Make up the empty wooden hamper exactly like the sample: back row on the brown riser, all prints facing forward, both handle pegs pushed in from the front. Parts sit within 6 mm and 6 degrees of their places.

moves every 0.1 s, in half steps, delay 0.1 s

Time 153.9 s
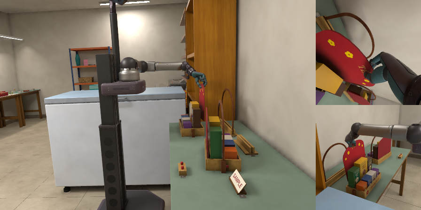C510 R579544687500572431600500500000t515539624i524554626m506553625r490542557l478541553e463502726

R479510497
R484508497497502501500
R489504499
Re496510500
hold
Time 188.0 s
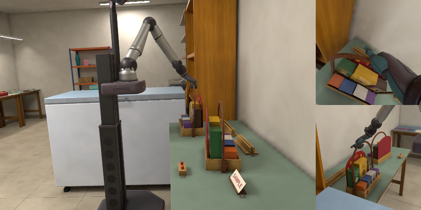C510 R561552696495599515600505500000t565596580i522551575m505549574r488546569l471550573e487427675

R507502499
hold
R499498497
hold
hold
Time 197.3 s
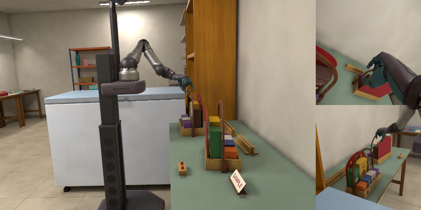C510 R548542630537589473586456473017t515523625i515568626m506543574r490540566l479539559e474462715

R482500385474526525500t500501500i500498500m500500501r500500499l500500501
R484498386477524529500t500506499i500496499m500500499r500500499l500500499
R485498388481524531500t500503501i499504501m500500501r500500501l500500501
R485500388484522534500t500503500i500499500
R485502388487520536500t500500501i500504501
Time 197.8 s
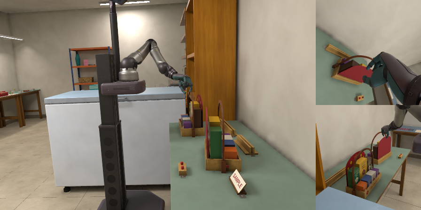C510 R544542603511587453588469463011t515527624i515564625m506543573r490540565l479539559e491458705

R482506385489520537500i500502500
R481514382491520538500
R481526382492518536500
R483540383492518531500
R483552388491516529500
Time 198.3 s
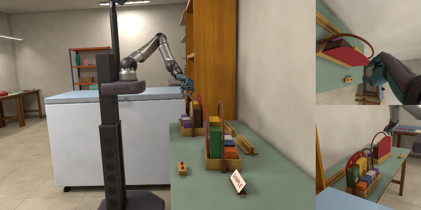C510 R539545577478582446587491451012t515527625i516566625m506543574r490540566l478539559e511454684

R484566395489516523500
R482578403488514521500
R484592413485514517500
R484600422484514515500
R487604430485512513500
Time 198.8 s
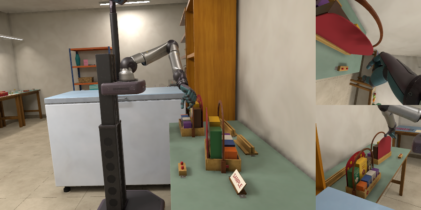C510 R535562554458571443581501441012t515527625i516566625m506543574r490540566l478539559e529479671

R488606432485512513500
R489608435483512512500
R487610434483512512500
R487610434483510512500
R487610434486510511500e492622438
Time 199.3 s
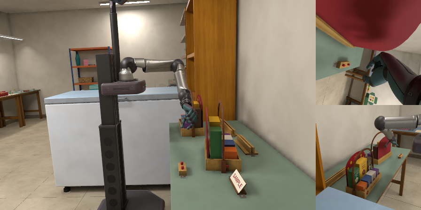C510 R533586539445558440574501433012t515527625i516566625m506543574r490540566l478539559e533512662

R488610437486510511500
R490604438489510510500
R489594444489508508500
R491576454492506507500
R492546474e487538458
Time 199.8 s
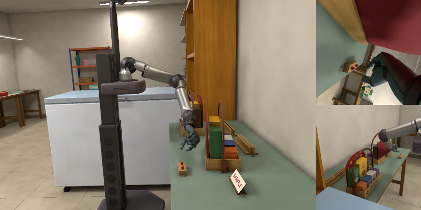C510 R530609525436547440569500427012t515527625i516566625m506543574r490540566l478539559e529533645

R496518489497500501500e496512480
Re500500496
hold
hold
hold
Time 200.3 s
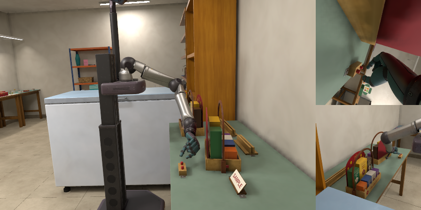C510 R530613522435545439568500427012t515527625i516566625m506543574r490540566l478539559e528535643

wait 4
R500498500
hold
hold
R497500501
hold
hold
hold
Re507486490
Re512478484
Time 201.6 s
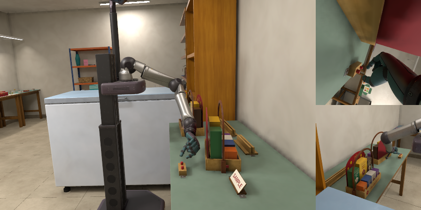C510 R530613523435545439568500427012t515527625i516566625m506543574r490540566l478539559e529534643

Re514472480
R496502498e510478478
R492514494
R485530490
R479538488
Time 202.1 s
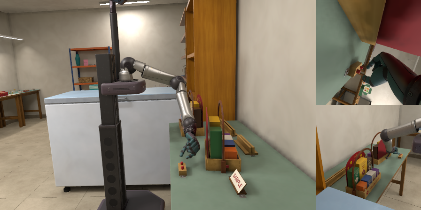C510 R529615522435545439568500427012t515527625i516566625m506543574r490540566l478539559e530532638

R484536488e489524477
R488522492
hold
hold
Rt500507499i500496500
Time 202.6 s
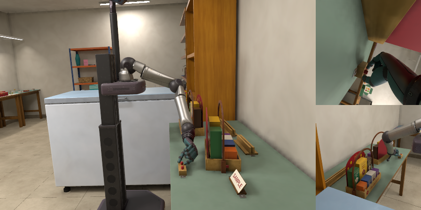C510 R526621520435545439568500427012t515527625i516566625m506543574r490540566l478539559e528535636

hold
Rt500506500i500496500
Rt500504500i500496500
Rt500503500i500496500
Rt499504500i500495500
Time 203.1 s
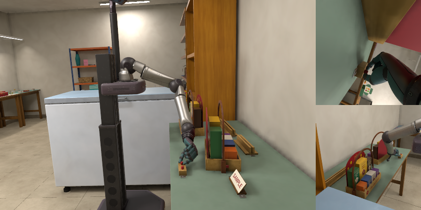C510 R526620520435545439568500427003t515535624i516561626m506543574r490540566l478539559e528535636

Rt500501499i500498499
Rt501506498i501495498m500500498r500500498l500500499
Ri501495498m500500497r500500497l501500497
Rt501507498i501495498m500500497
Rm500500497r500500497l501501497
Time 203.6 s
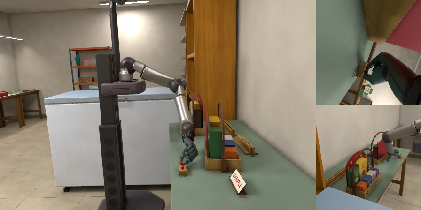C510 R526620520435545439568500427001t515536624i516559625m506544572r490540564l479539557e528535636

R498500499i501494498m500500497r500500497
Rm500500497l500500498
Rm500500497r500500497l500500498
R497496501m500500497l500500498
R497486501m500500497r500501498l500501498
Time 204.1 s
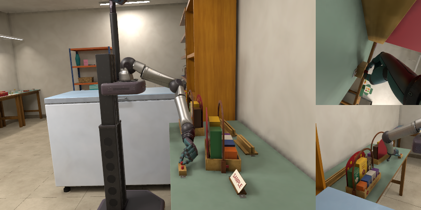C510 R526621520435545439568500427001t515536624i516559625m506544567r490540560l479540554e528535636

R500476500
R500466500
R498460504502502501500m500501499r499501499
R488452521507510503500
R480452541515520505500
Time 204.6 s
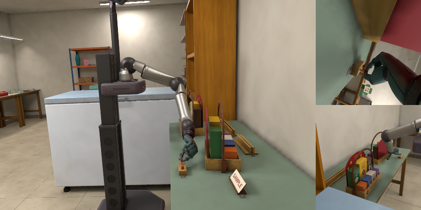C510 R526614520434545440568501426001t515536624i516559625m506544565r490541558l478541553e531529638

R469470569523528507500
R461488586527532509500
R458500591530534508500
R458504588531534506500
R459504585531534504500
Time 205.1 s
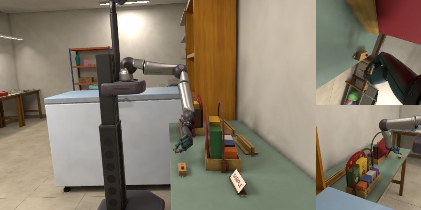C510 R519610538421550465550518415001t515536624i516559625m506545564r490542558l478541552e536505632

R460504583530534503500
R461504581530536501500
R464504580531536500500
R467504577530536497500
R472504577530536497500
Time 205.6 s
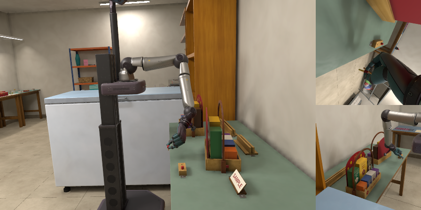C510 R510611558416554499527539412001t515536624i516559625m506545564r490542558l478541552e535491621

R478504578529536494500e477460431
R484504579529534494500
R490504577528534491500
R494504577529534490500
R503504577528536487500
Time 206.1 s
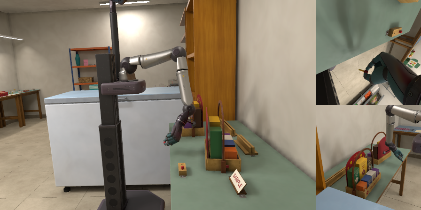C510 R506612577423554533506558419001t515536624i516559625m506545564r490542558l478541552e530482607

R510504576527534486500
R517504575525534485500
R522504575525534485500
R527504573526534483500
R532504571525534481500
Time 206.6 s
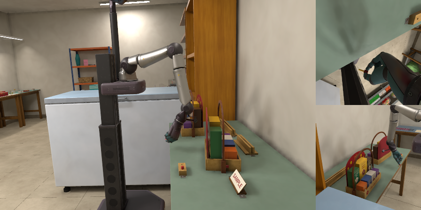C510 R510613595441552562493573432001t515536624i516559625m506545564r490542558l478541552e523479596

R538504569523536480500
R542504569521536479500
R544504570519534478500
R545504573518534476500
R546506575518534476500
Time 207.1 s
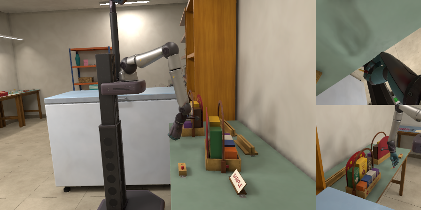C510 R521614612469546583490585449001t515536624i516559625m506545564r490542558l478541552e516480585

R549506579517534475500
R551506582515534474500
R553506583513534473500t502507498r500501499
R554508586512534475500
R556512582509532476500
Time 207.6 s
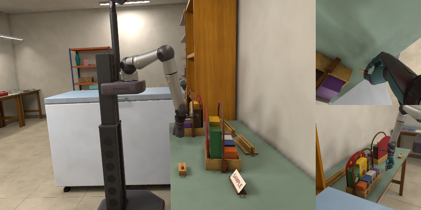C510 R534616631501539592496592461001t516536624i516559625m506545564r490542557l478541552e509487576

R554526568507524481500
R546538547503516488500
R528530525501508494500
hold
R501502503
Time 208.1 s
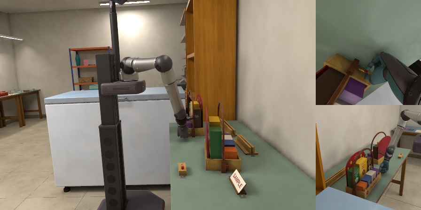C510 R545621643518534592501594465001t516536624i516559625m506545564r490542557l478541552e508499574

hold
hold
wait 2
R500496500500502500500
R500494500
R503492499500504500500
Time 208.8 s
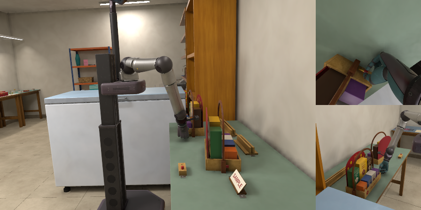C510 R545621643519534592501594465001t516536624i516559625m506545564r490542557l478541552e508499574

R503494499498504499500
R504496500
hold
R504498502
R504498502
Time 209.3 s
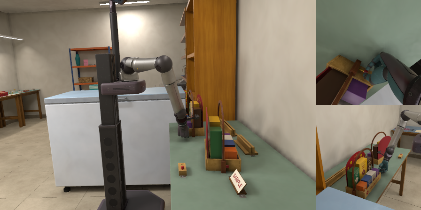C510 R546620643521534592500594465001t516536624i516559625m506545564r490542557l478541552e508498574

R504498500
R504500500t500507498
hold
hold
R499498502
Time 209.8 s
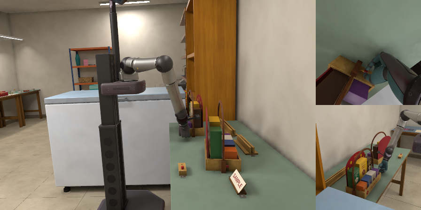C510 R547620642521534592500594465001t516536624i516559625m506545564r490542557l478541552e509498575

hold
hold
hold
R501500503501508498500
R505500504502516496500
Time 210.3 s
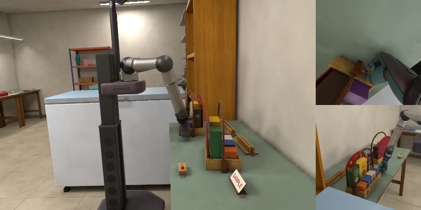C510 R548620643521534591500594465001t516536624i516559625m506545564r490542557l478541552e508498574

R505500507501522494500
R506500505502522492500
R505500504502518492500
R505500503502514492500
hold
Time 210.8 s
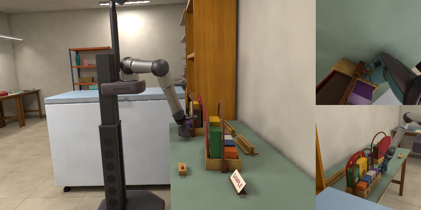C510 R550621644536532588500594466001t516536624i516560625m506545564r490542557l478541552e500506568

hold
R500498500500502500500
hold
hold
Rt500505499i500495499
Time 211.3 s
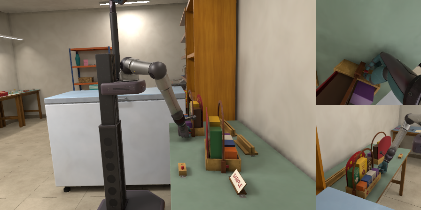C510 R550621644539531587500594466001t516537624i516560625m506545564r490542557l478541552e499507568

R498500499t500502500i500498500
Rt500499500i500501500
R498500499t500498500i500501500
R498498495
R498498490
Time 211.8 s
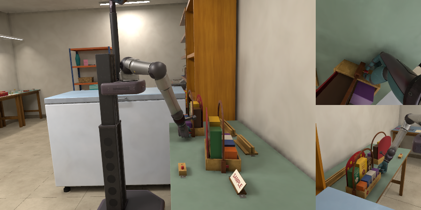C510 R550621643539531587500594466003t515535624i516561625m506545564r490542557l478541552e499507568

R498496486t500498500m500500502r500499501l500500501
R496496485t500505500i500495500m500499510r500498509l501498507
R486498491t500505500
R478502500i501495500
R475504510t500504500i501495500r500500502l500500502
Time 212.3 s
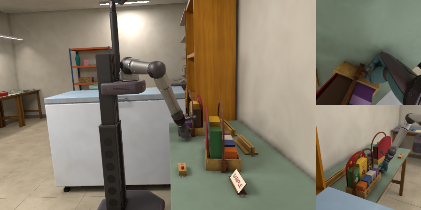C510 R549620641539531587500594466000t515538624i516557626m506544573r490540565l479539559e497506566

R481504515t500504500i501495500
R488504516t500504500i501495500
R495502515t500504498i500494498m500500499r500500499l500500499
R500500509t500508497i501491497m500500497r500500497l501500497
R505500504t500506498i500494498
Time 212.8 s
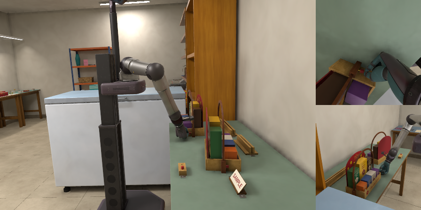C510 R546621644539531587500594466000t515540625i517551625m506544574r490540566l478539559e496508566

R508500502t500505500i500499500m500500497r500500497
R509500500t500504499i500501500m500500499r500500499l500501500
R509498500i500499500m500500501r500500501
R507498499t501506498i501497499l500500501
R504498500m500500501
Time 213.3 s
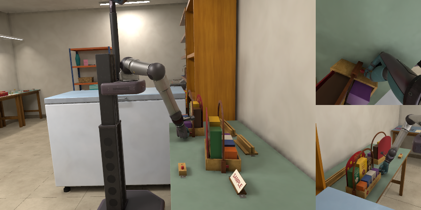C510 R548621644539531587500594466000t514540625i517552626m506544571r490540563l479540557e498508567

Rt501507498i501495498m500500498r500501499l500500499
R495496496r500501498l500501498
R494494490t501505498m500500497r500501498
R489494486r500500498
R489494486t500505498l501500499
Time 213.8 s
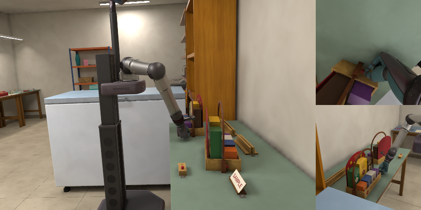C510 R548621642539531587500594466000t515542624i517552626m506544569r490541562l478540556e497507566

R492494489i501495499r500500499
R495496496t500504499
hold
Rt501504498i501495498
hold
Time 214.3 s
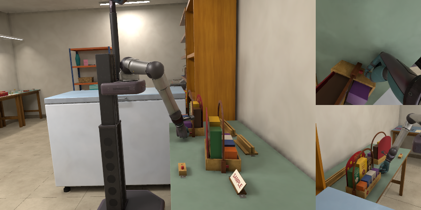C510 R547620641539531587500594466000t514541624i517552626m506544569r490541561l479540555e496506565

Ri501497499
Rt500503499i500501500m500500501r500500501l500500501
Rt500504499i500501500m500500502
Rr500500502l500499502
hold
Rm500500501
Ri500501500r500500501
Rt500504499m500500501
hold
Ri500502500
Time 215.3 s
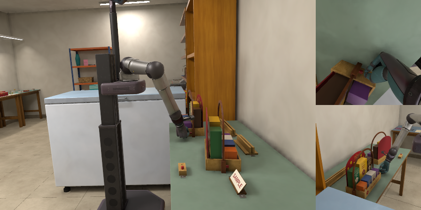C510 R547620641539531587500594466000t514539624i518550625m506544572r490541564l479539558e496506565

hold
Rt500503498m500500501l500500501
hold
Rt500504499
Rt500506498i500500499m500500499r500500499l501500499
R494494488498502499500m500500497r500500498l501501498
R486486460495506496500t500505499
R478480430490510493500t501505499
R473484403483518490500t501504499l500500499
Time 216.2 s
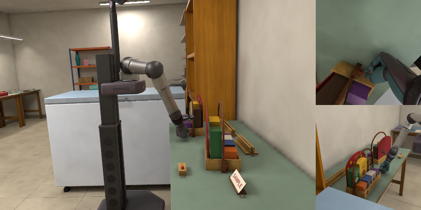C510 R546619637541532585500593464000t514539624i518550625m506544570r490541562l479540556e490504562

R473490394479524488500t501503498i500502500
R472494391476528486500m500500501l500500501
R475494395474530485500t500504499i500501500r500500501l500500501e393510469
R475494399471530486500t500505499m500500499r499500500l501500500e400510477
R476492402470530488500r500500499l500500499e409514485
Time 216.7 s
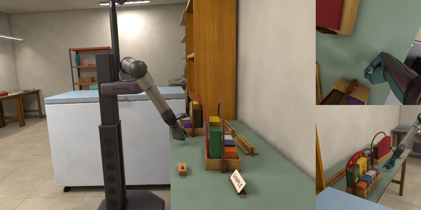C510 R541617612560541569501586448000t514538624i518549625m506544570r490541562l479540557e467504554

R477492405472530489500e412514489
R478494403471530491500e423516494
R477496400470530492500
R476496398469530494500
R477494396471530495500
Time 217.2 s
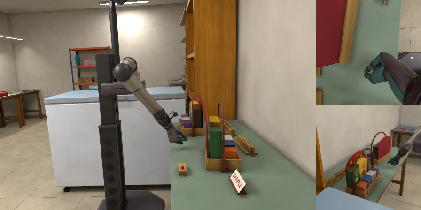C510 R537616588576549542493572431000t514539624i518550625m506544569r490541561l478540556e450507552

R478494398473526496500t500504498
R482496409477522498500
R486498431483516498500
R491498463
R495498487497504501500
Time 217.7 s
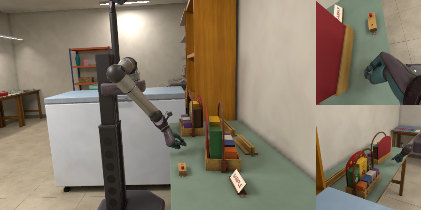C510 R533616567583552519481559421000t514539623i518549625m506544569r490541561l478540556e444508552

hold
hold
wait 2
Ri500502500r500501499
R500500504
hold
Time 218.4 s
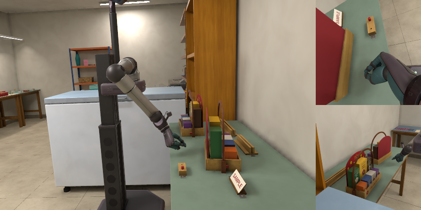C510 R532616566583553518480558421000t514539623i518550625m506544569r490541561l478540555e444507552

Ri500502500
Ri500502500
Ri500502500
Ri500502500
Ri500502500
Ri500502500 B500508500
Ri500502500 B499522500
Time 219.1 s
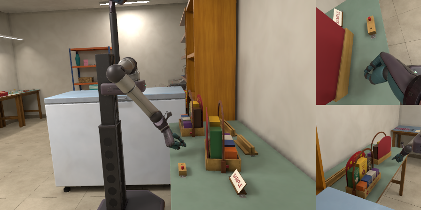C510 R533616567583553519480559422000t514539623i518550625m506544569r490542560l478540555e444508553

Ri500502500 B499535500
Rt500503499i500502500 B499537500
R500498504i500502500 B500528500
Ri500502500
Ri500502500
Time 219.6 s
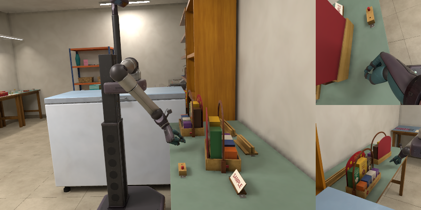C510 R533615583583553518480558421000t514539623i518550625m506544569r490542560l478540555e445508568

Ri500502500
Ri500502500
Ri500502500
Ri500502500
Ri500502500
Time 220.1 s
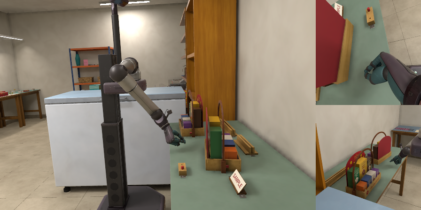C510 R533616581583553518480558421000t514539623i519550625m506544569r490542560l478540555e445507567

Ri500502500
Ri500502500
Ri500502500
Rt501504499i500502500
Ri500502500
R498498495498502499500i501502500
R492496465491508500500t500498499i500507501m500500501r500499501l501500501
R485496430484516501500t500489500i499515502m500500504r500498503l501499502
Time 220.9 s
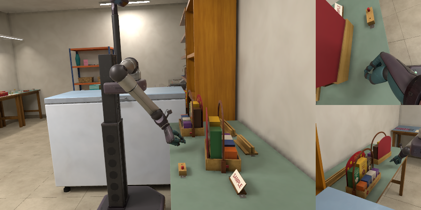C510 R533616579583553516479557421000t514538623i519550625m506544569r490541561l479540556e445508567

R479494401475524501500t500484500i498521502m500500505r500498504l501499503
R478494389470528503500t500487501i498517500m500500504
R479492388469530505500t500494500i497509498r500500502l500500502
R479492392468532507500t500499500i498503498e515514501
R480494395468532507500t501501500i499500499r500501501
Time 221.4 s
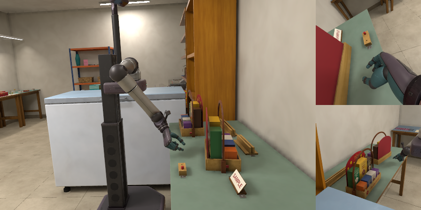C510 R528614554582556487460538417017t514524623i516569626m506544574r491540565l479539559e446508567

R480494397467534509500t501502501
R483494396468532511500
R481494396470532512500i499500500
R481494391471532515500t500501500e539528506
R480492388471532515500
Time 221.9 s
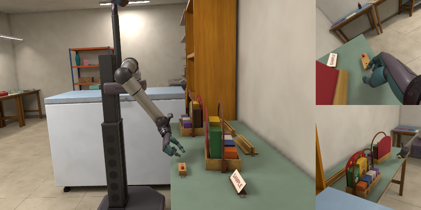C510 R524613528570555454438514423015t515526624i515569625m507544574r491540566l479539559e453513568

R482494398476528513500t500501500
R485494415482520509500
R489496448490512506500
hold
hold
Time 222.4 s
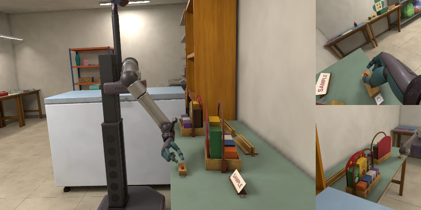C510 R520613511558553438427500432014t515527624i515569625m507544574r491540566l479539559e459517569

hold
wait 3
R504514495
R510530489
R515540487
R515536487
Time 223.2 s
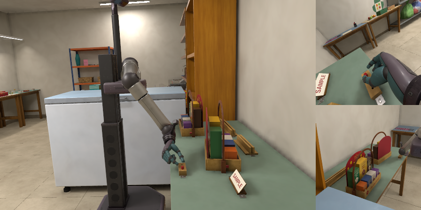C510 R522617509558553438427500432014t515527624i515569625m507544574r491540566l479539559e462521571

R508522493
R504508497
hold
Rt500504500i500497500
hold
Rt500504500i500497500
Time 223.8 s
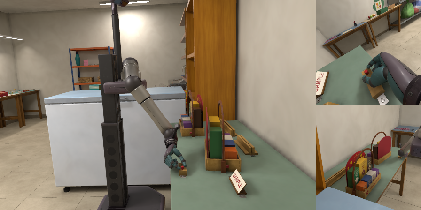C510 R523620508558553438427500432012t515529624i515568626m507544574r491540566l479539559e464524572

Rt500504500i500497500
Rt500504500i500497500
Rt500504500i501497500
Rt500504500i501496500
Rt499504500
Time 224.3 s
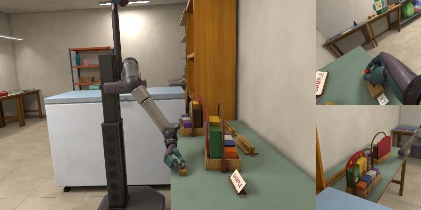C510 R523620508558553438427500432002t515535624i516562626m507544574r491540566l479539559e464524572

Rt500504500i500497500
Rt500501499i500499499
Rt501505498i501494498m500500498r499500499l500500499
Rt501506498i501493498m500500497r500500497l500500497
Rm500500497
Rm500500497r500500497
